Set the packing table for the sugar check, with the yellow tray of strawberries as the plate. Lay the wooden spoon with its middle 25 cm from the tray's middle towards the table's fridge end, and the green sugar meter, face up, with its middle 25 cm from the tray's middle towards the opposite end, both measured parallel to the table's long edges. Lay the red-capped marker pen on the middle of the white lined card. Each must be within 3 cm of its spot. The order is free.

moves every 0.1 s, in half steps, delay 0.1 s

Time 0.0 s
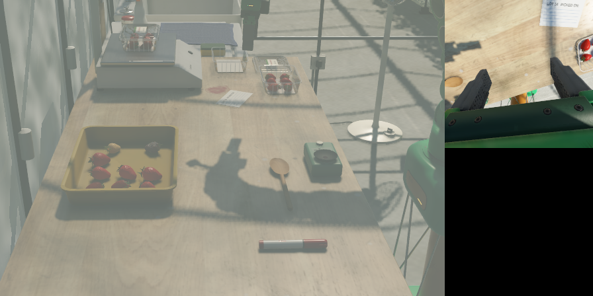C526 R522631677497600503515498599094e591548671

hold
R510506488498496500500
R524518467496488499500
R532524457494478499500
R530524455490470500500
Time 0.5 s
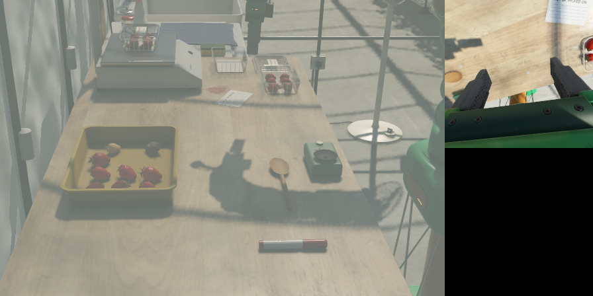C526 R527634671497600500506500600094e595548673

R528520458488466500500
R527518460488466500500
R527520460488464500500
R527520462486464503500
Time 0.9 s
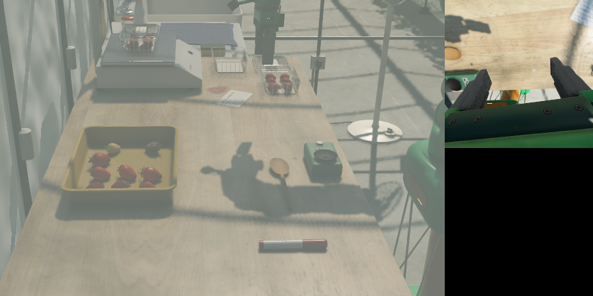C526 R533639662498600491480509598094e600552677

R527518462486464503500
R525516464487466505500e518520519
R525518462487466505500
R527520462487466505500
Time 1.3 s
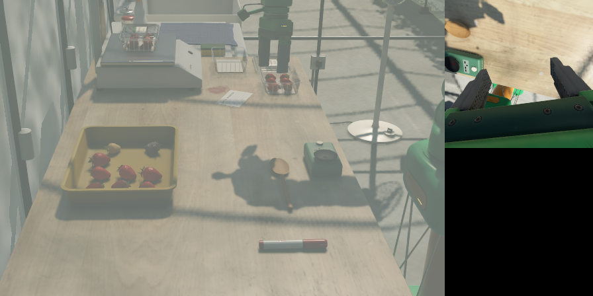C526 R539643654498598481455516588094e604558682

R527520460487464507500e515516511
R525518462487464507500e513506505
R525518464487466507500e511508506
R525518462487468509500e514514509
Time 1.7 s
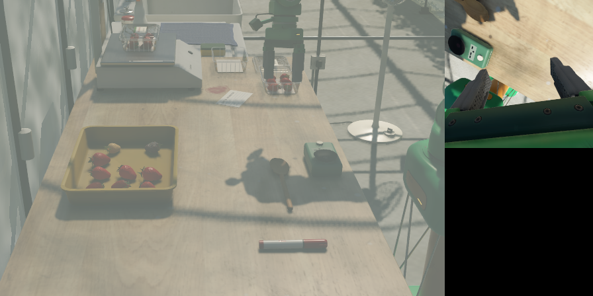C526 R545647645499596471432521570094e607560684

R527518462486468511500e514512509
R527518462486466511500e514514509
R525520462486466511500e510514508
R525518462486468511500e510518508
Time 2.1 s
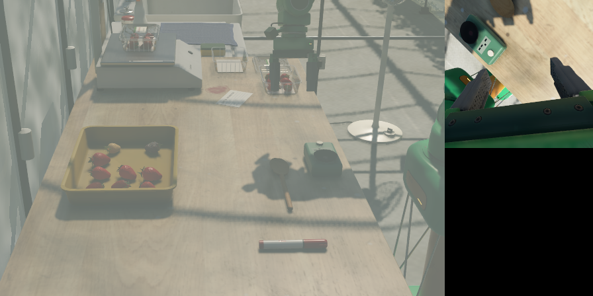C526 R550651637500592462415520549094e610563685

R527520462486468513500e510518508
R528520458485468515500e510520508
R527520460485468515500e508520509
R527520460485470515500e506524509
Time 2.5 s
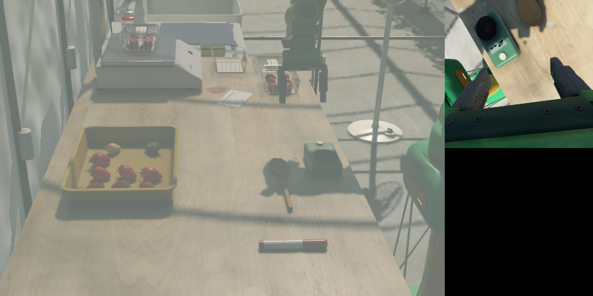C526 R556656628501588452404514525094e612567687

R526524458485470515500e504524507
R526524456485470517500e502528508
R525530452487474515500e494526501
R522540447488480513500e485530497
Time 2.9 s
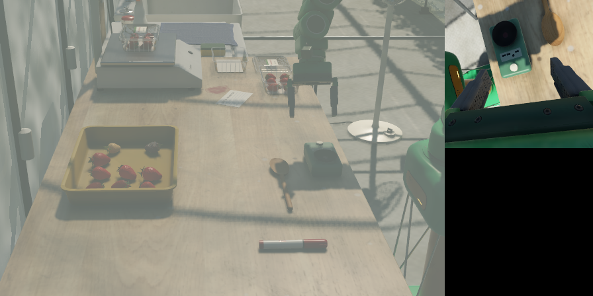C526 R562662618502582443400504502094e612573688

R516534460491488508500e485526499
R509516482e494514501
hold
R498500502500500500500
